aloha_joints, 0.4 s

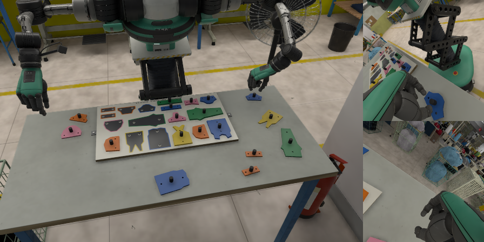R joints 107 101 -92 116 77 -60 23, 465 -449 175, 0 0 -100, 100 -8 0, 13, tips 15 27 125, 15 66 125, 7 44 74, -10 40 66, -21 39 60. L joints 94 96 -102 108 122 -80 -107, 317 383 40, 0 0 -100, 36 93 0, 12, tips 15 -27 125, 15 -67 126, 6 -43 74, -10 -40 66, -22 -39 60. Torso joints 198. Base. Camera 1261 -135 783, -72 14 -68, 19 98 0
[1.632, 1.677, -1.781, 1.888, 2.124, -1.400, -1.872, 0.13, 0.015, -0.027, 0.125, 0.015, -0.067, 0.126, 0.006, -0.043, 0.074, -0.010, -0.040, 0.066, -0.022, -0.039, 0.060, 1.865, 1.759, -1.602, 2.026, 1.345, -1.048, 0.403, 0.13, 0.015, 0.027, 0.125, 0.015, 0.066, 0.125, 0.007, 0.044, 0.074, -0.010, 0.040, 0.066, -0.021, 0.039, 0.060, 0.198, 0.000, 0.000, 0.000]

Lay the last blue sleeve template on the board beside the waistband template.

[1.628, 1.675, -1.781, 1.882, 2.117, -1.399, -1.877, 0.13, 0.015, -0.028, 0.125, 0.015, -0.066, 0.126, 0.006, -0.043, 0.074, -0.010, -0.040, 0.066, -0.021, -0.040, 0.059, 1.865, 1.758, -1.601, 2.026, 1.344, -1.049, 0.404, 0.13, 0.015, 0.027, 0.125, 0.015, 0.066, 0.125, 0.006, 0.044, 0.074, -0.010, 0.040, 0.066, -0.021, 0.039, 0.059, 0.198, 0.000, 0.000, 0.000]
